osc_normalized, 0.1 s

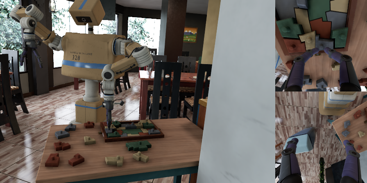R 359 -197 1089, 0 0 -100, 0 100 0, 126, tips 0 -74 146, 0 74 147. L 306 290 782, 3 2 -100, 83 55 4, 14, tips 0 17 146, 0 -14 146. Base. Camera 1349 796 1261, -92 -30 -23, -32 95 5

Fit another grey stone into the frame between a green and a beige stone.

[-0.002, 0.002, 0.001, 0.000, 0.000, 0.000, -1.00, 0.000, 0.000, 0.000, 0.000, 0.000, 0.000, -0.034, -0.114, 0.012, 0.008, 0.015, -0.179, 0.28, 0.000, -0.013, 0.004, 0.000, 0.000, 0.000, 0.000, 0.000, 0.000]
